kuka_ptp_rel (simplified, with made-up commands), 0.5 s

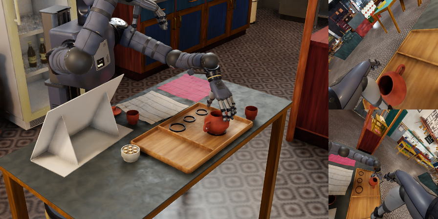R joints 111 41 -48 97 103 -104 21, 430 -155 1278, 3 3 -100, 70 71 5, 96, tips 15 -12 123, 21 106 124, 4 106 125, -13 107 122, -28 104 102. L joints 67 9 -50 66 52 -72 1, 677 -4 899, 0 0 -100, -75 66 0, 96, tips 16 23 117, 21 -117 117, 4 -118 118, -13 -118 115, -28 -115 94. Torso joints 619. Base. Camera 1082 -1489 1710, -36 81 -46, 92 40 0

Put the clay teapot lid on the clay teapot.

R: PTP_REL {A1 0.20, A2 -0.10, A3 -0.06, A4 -0.24, A5 0.04, A6 -0.08, A7 -0.05}
L: PTP_REL {A1 0.10, A2 -0.09, A3 0.13, A4 -0.08, A5 -0.03, A6 -0.14, A7 -0.05}
SET_torso({t1 42.8})
